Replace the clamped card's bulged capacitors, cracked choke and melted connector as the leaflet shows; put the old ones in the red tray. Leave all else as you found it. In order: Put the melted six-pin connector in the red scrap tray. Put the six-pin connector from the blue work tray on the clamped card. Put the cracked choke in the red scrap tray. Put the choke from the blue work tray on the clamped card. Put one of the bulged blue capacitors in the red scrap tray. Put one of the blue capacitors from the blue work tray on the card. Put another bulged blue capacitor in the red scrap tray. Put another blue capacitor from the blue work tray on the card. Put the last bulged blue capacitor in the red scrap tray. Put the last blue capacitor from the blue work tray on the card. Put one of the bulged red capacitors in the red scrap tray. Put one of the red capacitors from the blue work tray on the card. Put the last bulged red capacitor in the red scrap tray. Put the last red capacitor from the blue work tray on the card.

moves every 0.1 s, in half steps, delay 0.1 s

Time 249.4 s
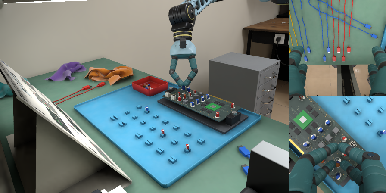C526 R524574425494591458401500513000t519494631i519508631m481512631r481489631e576509506 L575529316500600500441500581111t519566631i519434631m481434631r481566631e643501293

R443492574
R427494592
R419498603
R417504608
R421514603
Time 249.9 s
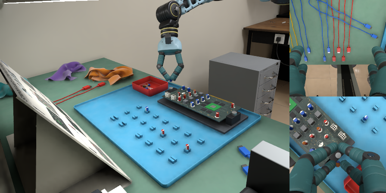C526 R513573439495590458401500513000t519494631i519508631m481512631r481489631e577508507 L575529316500600500441500581111t519566631i519434631m481434631r481566631e643501293

R433528588
R450540567
R469534542
hold
hold
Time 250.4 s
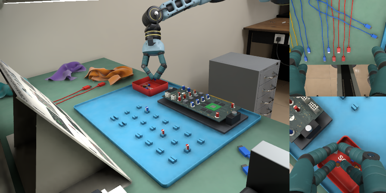C526 R500578455495590457401500513000t519494631i519508631m481512631r481489631e573509504 L575529316500600500441500581111t519566631i519434631m481434631r481566631e643501293

hold
R502500500
hold
R502502500
R504510499
R504520499
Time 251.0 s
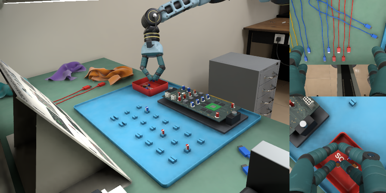C526 R499579456494591458401500513000t519494631i519508631m481512631r481489631e572509504 L575529316500600500441500581111t519566631i519434631m481434631r481566631e643501293

R504524499
R502524500
R502516500
R502508500500500500500
Rt500498500i500501500m500498499r500501499
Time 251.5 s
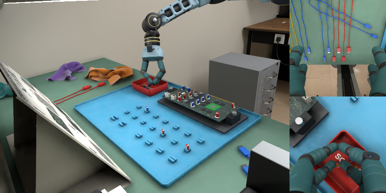C526 R500584456495591458401500513000t519494631i519508631m481512631r481489631e572510503 L575529316500600500441500581111t519566631i519434631m481434631r481566631e643501293

Rt500494500i500504500m500501499r500498499
Rt500492501i500507501m500503500r500496500
Ri500506500m500503500
Rt500496500i500504500
hold
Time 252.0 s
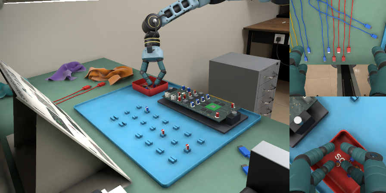C526 R500584456495591458401500513010t519487631i519513631m481514631r481486631e571510503 L575529316500600500441500581111t519566631i519434631m481434631r481566631e643501293

hold
hold
R502486500
R502474498
R500460488
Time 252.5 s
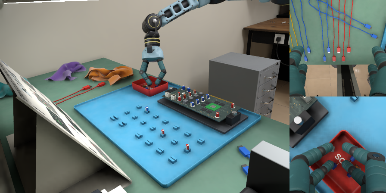C526 R500584456495591458401500513014t519485631i519515631m481515631r481485631e571510503 L575529316500600500441500581111t519566631i519434631m481434631r481566631e643501293

R499452474
R495448446
R487448419
R484462393
R479476374
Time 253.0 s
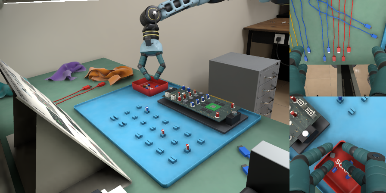C526 R498576450494591458401500513014t519485631i519515631m481515631r481485631e570510503 L575529316500600500441500581111t519566631i519434631m481434631r481566631e643501293

R478488362
R477496358e429512433
R480512363e430510427
R482528377
R487542403
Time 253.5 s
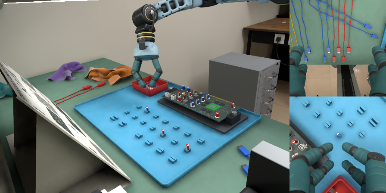C526 R494573425495591458401501513014t519485631i519515631m481515631r481485631e559512492 L575529316500600500441500581111t519566631i519434631m481434631r481566631e643501293

R491546431
R497540460
R501528480
R501514494
R502506498
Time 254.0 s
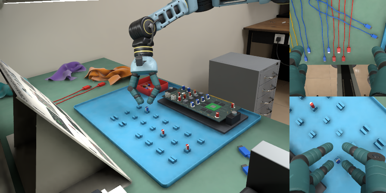C526 R492581411495591458401500513014t519485631i519515631m481515631r481485631e552514483 L575529316500600500441500581111t519566631i519434631m481434631r481566631e643501293

R502502500
hold
hold
hold
R504506501
R504516501
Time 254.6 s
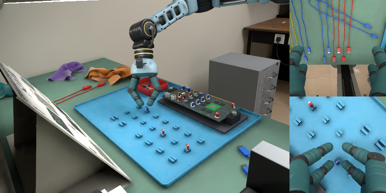C526 R492582411495591458401500513014t519485631i519515631m481515631r481485631e552515483 L575529316500600500441500581111t519566631i519434631m481434631r481566631e643501293

R502520502
R502520500
R502514500
R502510500
R502506500
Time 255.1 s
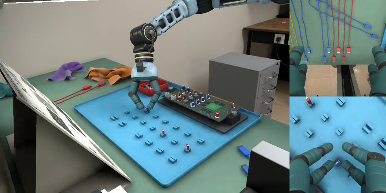C526 R492585411495591458401500513014t519485631i519515631m481515631r481485631e552516482 L575529316500600500441500581111t519566631i519434631m481434631r481566631e643501293

hold
R504502499
hold
Rt500505500i500495500m500495500r500505500
hold
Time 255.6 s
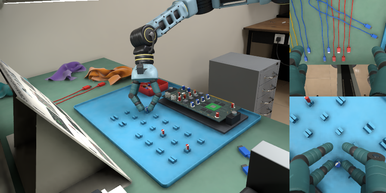C526 R492587411495591458401500513014t519485631i519515631m481515631r481485631e551516482 L575529316500600500441500581111t519566631i519434631m481434631r481566631e643501293

Rt500505500i500495500m500495500r500506500
Rt500505500i500495500m500499500r500503500
Rt500505500i500495500r500501499
R502498500t500505500i500495500r500500499
R502496500t500500499i500498499m500495498r500505498
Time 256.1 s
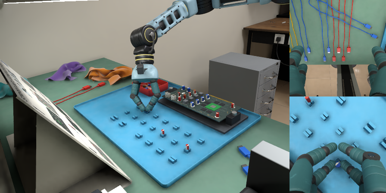C526 R492587411495591458401500513000t519492631i519508631m481512632r481489632e552516482 L575529316500600500441500581111t519566631i519434631m481434631r481566631e643501293

R502494500
R502490500
R502486500m500496499
R502480500t500501500
R504472499
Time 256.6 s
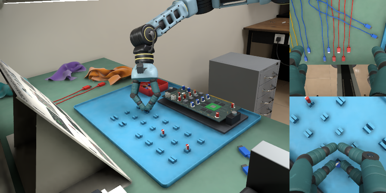C526 R492586411495591458401500513000t519492630i519507631m481512631r481489631e552516482 L575529316500600500441500581111t519566631i519434631m481434631r481566631e643501293

R504470499
R504470499
R502478500
R502486500
hold
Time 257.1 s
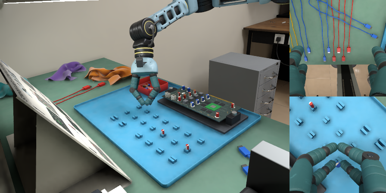C526 R492581411495591458401500513000t519492631i519507631m481512632r481489631e552515483 L575529316500600500441500581111t519566631i519434631m481434631r481566631e643501293

hold
hold
R511482505500522500500
R517468508500546500500
R526460515500576500500
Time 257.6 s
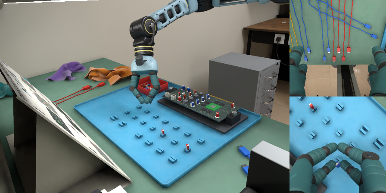C526 R492580412493591458401500517000t519492631i519507631m481512632r481489631e552514484 L575529316500600500441500581111t519566631i519434631m481434631r481566631e643501293

R530462516500596500500
R533470520500610500500
R531476520500616500500
R531482522500618502500
R531488522498618502500
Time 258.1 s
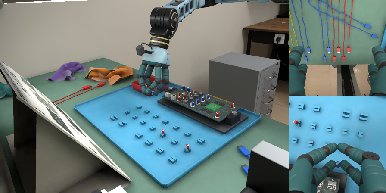C526 R497574416470591472431500572000t519492631i519507631m481512632r481489631e558512492 L575529316500600500441500581111t519566631i519434631m481434631r481566631e643501293

R533492524498618502500
R533494524498620502500
R535496524500620500500e472502467
R538498525502620500500e464498458
R539498523502620500500
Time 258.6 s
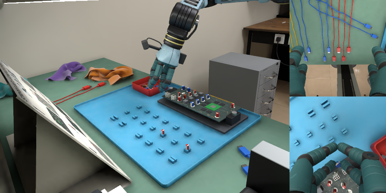C526 R502573421458591499501501600000t519492631i519507631m481512632r481489631e557512491 L575529316500600500441500581111t519566631i519434631m481434631r481566631e643501293

R540498525502620500500
R544498525502620500500
R546498524502620500500
R549498522504618499500
R551500521504620497500
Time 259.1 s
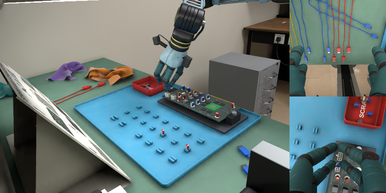C526 R510573426470591528571501571000t519492631i519507631m481512632r481489631e552512483 L575529316500600500441500581111t519566631i519434631m481434631r481566631e643501293

R557500521502620498500
R561502522502616498500
R563506522502604498500
R563510522502586498500
R548512516502558498500
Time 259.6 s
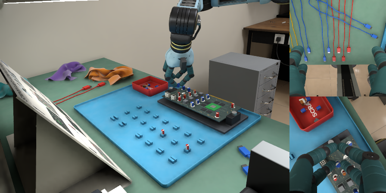C526 R521573431497591541600501505000t519492631i519507631m481512632r481489631e550514479 L575529316500600500441500581111t519566631i519434631m481434631r481566631e643501293

R532510510
R515508504
hold
hold
hold
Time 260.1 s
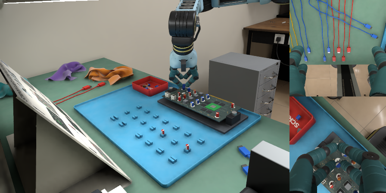C526 R525575432506591542599500486000t519492631i519507631m481512632r481489631e550515480 L575529316500600500441500581111t519566631i519434631m481434631r481566631e643501293

hold
R504504499
R504510499
R502514500
R502516500
R502514500
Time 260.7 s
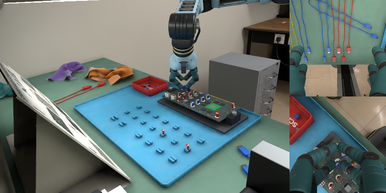C526 R525577432506591542599500486000t519492631i519507631m481512632r481489631e550515480 L575529316500600500441500581111t519566631i519434631m481434631r481566631e643501293

R502510498
R502506500
R504504499
R504504499
R504504499
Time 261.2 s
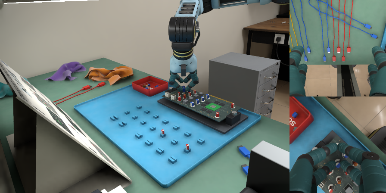C526 R525579432506591542599500486000t519492631i519507631m481512632r481489631e550516479 L575529316500600500441500581111t519566631i519434631m481434631r481566631e643501293

hold
R502502500
hold
hold
hold
R502500500
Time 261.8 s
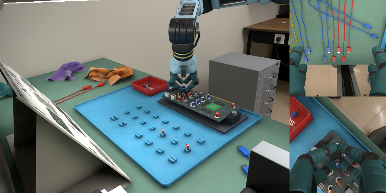C526 R525580432506591542599500486000t519492631i519507631m481512632r481489631e550516479 L575529316500600500441500581111t519566631i519434631m481434631r481566631e643501293

R502502500
R502504500
hold
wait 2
Rt500498500i500501500m500498499r500502499
Rt500495500i500505500m500501499r500498499
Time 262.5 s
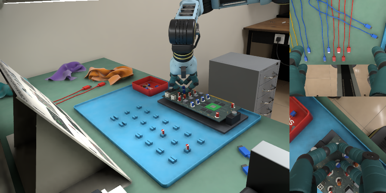C526 R525580432506591542599500486000t519492631i519507631m481512632r481489631e550516479 L575529316500600500441500581111t519566631i519434631m481434631r481566631e643501293

Rt500493501i500508501m500503500r500496500
Rm500503500r500496500
Rt500497500i500504500
Ri500502500m500502500
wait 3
R504492499
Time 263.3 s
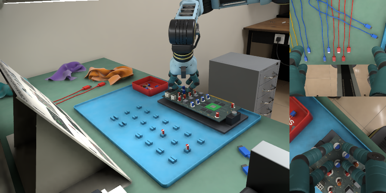C526 R525581432506591542599500486013t519485631i519515631m481515631r481485631e550516479 L575529316500600500441500581111t519566631i519434631m481434631r481566631e643501293

R504482499
R504474499
R502468498i500498499m500498499r500502499
R500464484t500501500i500497499m500497499r500503499
R498464468500498500500t500500501i500499500m500499500r500501500e484488472
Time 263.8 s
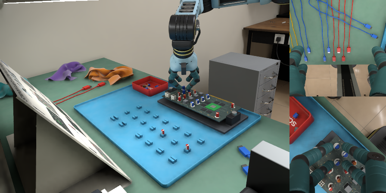C526 R525577432506591542599500486013t519485631i519514631m481515631r481485631e550516480 L575529316500600500441500581111t519566631i519434631m481434631r481566631e643501293

R498480452t500501500i500498500m500498500r500502500
R499498446i500501500m500501500r500499500
R498510458500498500500i500501500
R501512474m500501500
R501510490
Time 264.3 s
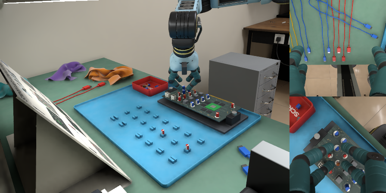C526 R525575424506591542599500487011t519486631i519514631m481514631r481486631e547515473 L575529316500600500441500581111t519566631i519434631m481434631r481566631e643501293

hold
hold
hold
hold
R502506500
R502514500
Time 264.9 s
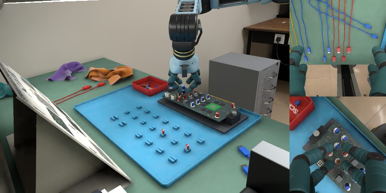C526 R524576423506591542599500487011t519486631i519514631m481514631r481485631e546515472 L575529316500600500441500581111t519566631i519434631m481434631r481566631e643501293

R504520501
R504520499
R502516500
R502510500
R502506500
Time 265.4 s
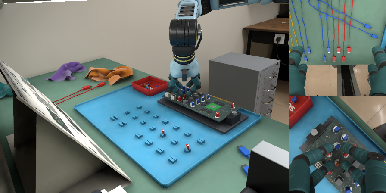C526 R525580423506591542599500487011t519486631i519514631m481514631r481485631e546516472 L575529316500600500441500581111t519566631i519434631m481434631r481566631e643501293

hold
R502502500
hold
Rt500504500i500496500m500496500r500504500
hold
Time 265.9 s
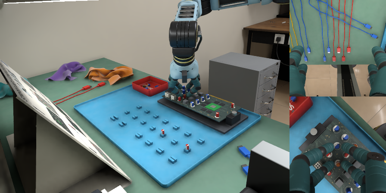C526 R524581423506591542599500487011t519486631i519514631m481514631r481486631e546517472 L575529316500600500441500581111t519566631i519434631m481434631r481566631e643501293

Rt500504500i500496500m500496500
Rt500505500i500496500m500496500r500504500
Ri500496500m500498500r500504500
Rt500505500i500496500m500501500r500499500
Ri500496500
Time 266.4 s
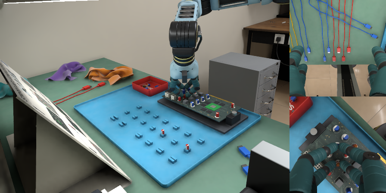C526 R524581423506591542599500487000t519493631i519508631m481511631r481489631e546517472 L575529316500600500441500581111t519566631i519434631m481434631r481566631e643501293

R504496499t500501499i500498499m500496499r500503499
R504490499
R504486499t500501499i500498499m500495499r500505499
R502480500
R502474502i500498499
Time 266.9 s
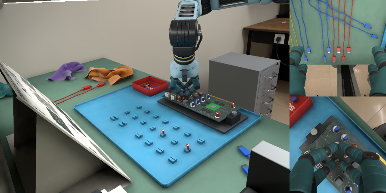C526 R525579423506591542599500487000t519494631i519508631m481510631r481489631e546516472 L575529316500600500441500581111t519566631i519434631m481434631r481566631e643501293

R502470502
R502470502
R502478500
R502486500
hold
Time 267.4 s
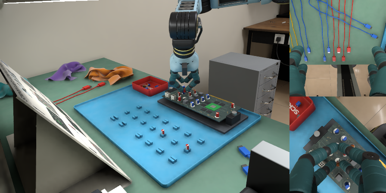C526 R525575423506591541599500487000t519494631i519507631m481510632r481490631e547515472 L575529316500600500441500581111t519566631i519434631m481434631r481566631e643501293

hold
hold
R492492515
R482488535
R464488561
R452492583
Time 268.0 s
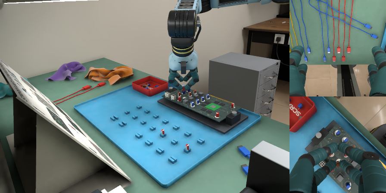C526 R523574425506591542599500487000t519494631i519507631m481510632r481490631e547515473 L575529316500600500441500581111t519566631i519434631m481434631r481566631e643501293

R439496603
R433498616
R427498623
R428498625
R429504622
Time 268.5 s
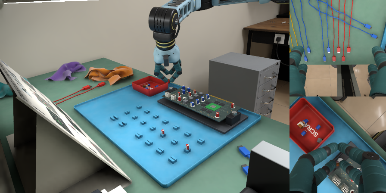C526 R512573443506591541599499487000t519494631i519507631m481510632r481490631e552513483 L575529316500600500441500581111t519566631i519434631m481434631r481566631e643501293

R433512616
R444528596
R457538574
R476534546
R489522524
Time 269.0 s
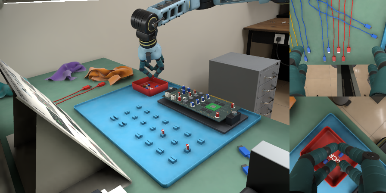C526 R499576463506591541599499487000t519494631i519507631m481510632r481490631e555513488 L575529316500600500441500581111t519566631i519434631m481434631r481566631e643501293

hold
hold
hold
hold
R502510500
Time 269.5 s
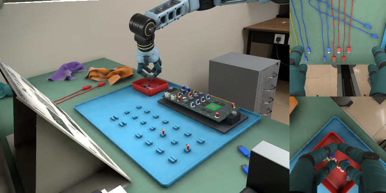C526 R498579466506591542599500487000t519494631i519507631m481510632r481490631e555514488 L575529316500600500441500581111t519566631i519434631m481434631r481566631e643501293

R504520499
R504526499
R504524499
R502516500
hold
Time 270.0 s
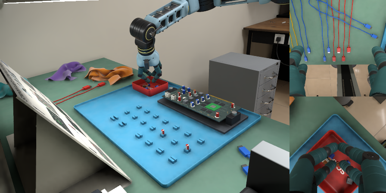C526 R498583466506591542599500487000t519494631i519507631m481510632r481490631e555515487 L575529316500600500441500581111t519566631i519434631m481434631r481566631e643501293

Rt500499500i500500499m500498499r500502499
Rt500495500i500504500m500501499r500499499
Rt500493500i500506500m500504499r500497499
Rt500494500r500497500
Rm500503500r500497500
